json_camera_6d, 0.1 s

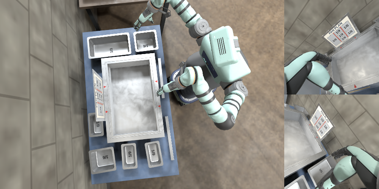R 14 -387 970, 1 14 99, -90 43 -5, 81, tips 13 -10 103, 18 89 104, 3 90 105. L 130 -27 920, 1 14 99, 90 -43 5, 81, tips 13 10 103, 18 -89 104, 3 -90 105. Base. Camera 1349, 0 -14 -99
{"right": {"position": [0.014, -0.387, 0.970], "rotation": [0.429, 0.893, -0.134, -0.903, 0.426, -0.053], "gripper": 0.081, "thumb": [0.013, -0.010, 0.103], "index": [0.018, 0.089, 0.104], "middle": [0.003, 0.090, 0.105]}, "left": {"position": [0.130, -0.027, 0.920], "rotation": [-0.431, -0.892, 0.134, 0.902, -0.427, 0.054], "gripper": 0.081, "thumb": [0.013, 0.010, 0.103], "index": [0.018, -0.089, 0.104], "middle": [0.003, -0.090, 0.105]}, "base": [0.000, 0.000, 0.000]}

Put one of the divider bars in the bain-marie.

{"right": {"position": [0.017, -0.385, 0.968], "rotation": [0.430, 0.893, -0.131, -0.903, 0.426, -0.056], "gripper": 0.081, "thumb": [0.013, -0.010, 0.103], "index": [0.018, 0.089, 0.104], "middle": [0.003, 0.090, 0.105]}, "left": {"position": [0.133, -0.026, 0.919], "rotation": [-0.431, -0.893, 0.131, 0.902, -0.427, 0.056], "gripper": 0.081, "thumb": [0.013, 0.010, 0.103], "index": [0.018, -0.089, 0.104], "middle": [0.003, -0.090, 0.105]}, "base": [-0.012, 0.026, -0.034]}
